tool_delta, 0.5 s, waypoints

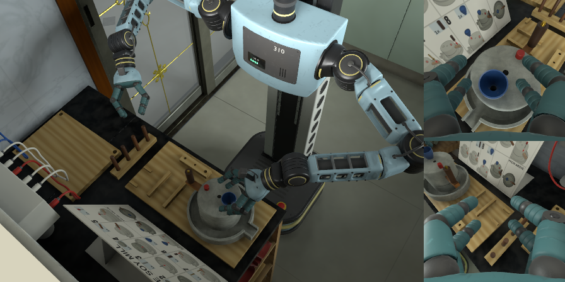R -319 956 773, 11 53 -84, -99 0 -13, 41, tips 19 -28 131, 19 29 132, -19 28 131, -19 -28 131. L -36 1024 506, -82 58 -2, -3 0 100, 70, tips 19 43 131, 19 -43 131, -19 -41 132, -19 40 132. Base. Camera 1996, -6 83 56, 100 8 0

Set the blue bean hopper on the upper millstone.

R500500499500500500501t500500500i500500500m500500500r500500500 L522487414501500499494t500497500i500502500m500501499r500500499 B500500500
